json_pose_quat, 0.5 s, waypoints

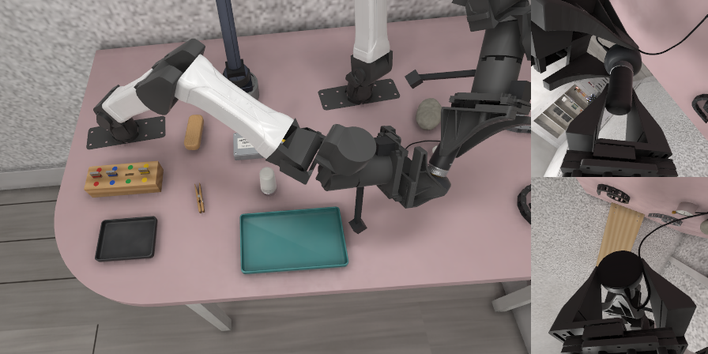R 403 304 136, -3 99 -15, -86 -10 -50, 64. L 374 337 189, 73 -30 -62, -13 82 -55, 33. Camera 668 12 710, -50 2 -87, 15 99 -7
{"right": {"position": [0.403, 0.304, 0.136], "rotation": [0.561, -0.662, 0.369, 0.333], "gripper": 0.064}, "left": {"position": [0.374, 0.337, 0.189], "rotation": [0.364, -0.173, 0.882, -0.243], "gripper": 0.033}}

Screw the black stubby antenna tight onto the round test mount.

{"right": {"position": [0.401, 0.304, 0.135], "rotation": [0.559, -0.663, 0.369, 0.334], "gripper": 0.059}, "left": {"position": [0.371, 0.333, 0.189], "rotation": [0.450, 0.299, 0.823, -0.177], "gripper": 0.030}}
